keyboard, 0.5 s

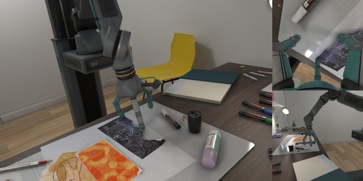R -31 342 611, 13 98 12, -76 18 -63, 107, tips 0 -60 146, 57 33 146, -51 30 146. Camera 1117, -4 38 92, 99 10 0

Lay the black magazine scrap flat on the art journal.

> a1 r1 w6 z14 thumb 0 -6 0 index 4 2 0 middle -5 2 0
